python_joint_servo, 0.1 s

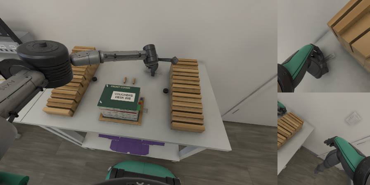R joints 116 105 -84 126 -93 76 -159, 403 -404 258, 1 1 -100, 100 0 1, 96, tips 15 -12 123, 21 106 124, 4 106 125, -13 107 122, -28 104 102. L joints 88 15 -101 70 49 -55 68, 641 2 -4, 2 1 -100, -100 9 -2, 5, tips 18 -32 106, 19 -61 108, 7 -43 68, -10 -40 60, -21 -40 54. Torso joints 223. Base. Head 8 45. Camera 142 11 464, 59 10 -80, 14 -99 -2
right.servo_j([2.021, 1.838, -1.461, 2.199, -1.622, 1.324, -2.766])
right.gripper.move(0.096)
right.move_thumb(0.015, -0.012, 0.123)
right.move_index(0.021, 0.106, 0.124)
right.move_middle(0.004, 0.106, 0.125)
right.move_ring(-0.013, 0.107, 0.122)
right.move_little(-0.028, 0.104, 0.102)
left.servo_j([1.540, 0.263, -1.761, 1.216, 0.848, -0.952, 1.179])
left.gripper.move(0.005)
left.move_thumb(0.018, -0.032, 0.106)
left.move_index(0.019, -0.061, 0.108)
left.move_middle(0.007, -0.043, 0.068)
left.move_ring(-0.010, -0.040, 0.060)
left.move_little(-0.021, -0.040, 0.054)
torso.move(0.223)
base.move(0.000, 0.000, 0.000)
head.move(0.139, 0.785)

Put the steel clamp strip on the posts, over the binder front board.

right.servo_j([2.021, 1.836, -1.461, 2.197, -1.622, 1.324, -2.766])
left.servo_j([1.537, 0.259, -1.762, 1.209, 0.848, -0.949, 1.178])
left.gripper.move(0.000)
left.move_thumb(0.018, -0.034, 0.105)
left.move_index(0.019, -0.057, 0.106)
left.move_middle(0.007, -0.043, 0.066)
left.move_ring(-0.010, -0.041, 0.058)
left.move_little(-0.021, -0.041, 0.053)
head.move(0.140, 0.784)
